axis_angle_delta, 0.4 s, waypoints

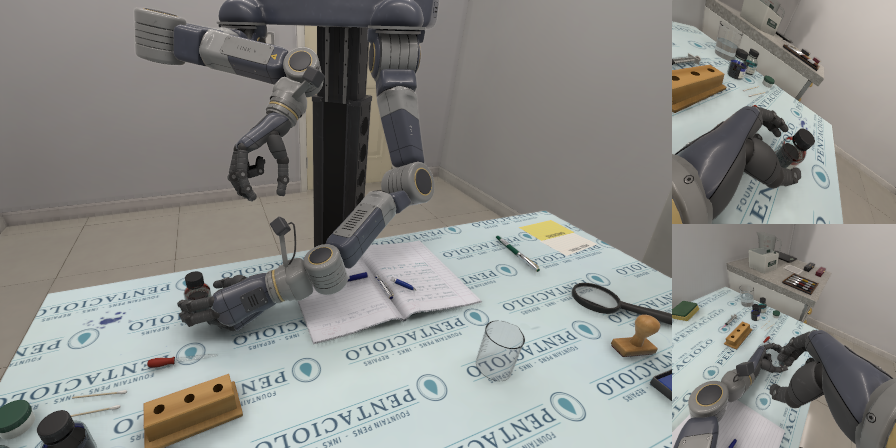R 486 110 225, 28 30 -91, 78 -63 3, 38, tips 15 20 124, 24 73 126, 6 73 125, -10 40 66, -21 39 60. L 597 32 42, -11 -91 -39, -99 12 0, 61, tips 15 -9 124, 24 -85 125, 6 -85 125, -10 -40 66, -22 -39 60. Camera 967 453 483, -80 -34 -49, -40 91 2

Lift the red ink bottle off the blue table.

right position: 0.0 0.0 0.0; gripper: 3.9; thumb: 0.0 0.0 0.0; index: 0.0 0.0 0.0; middle: 0.0 0.0 0.0; ring: 0.0 0.0 0.0; little: 0.0 0.0 0.0
left position: -0.2 -1.4 -0.6; rotation: -0.08 0.27 0.96 0.1; gripper: 6.1; thumb: 0.0 0.0 0.0; index: 0.0 0.1 0.0; ring: 0.0 0.0 -0.1; little: 0.0 0.0 0.0
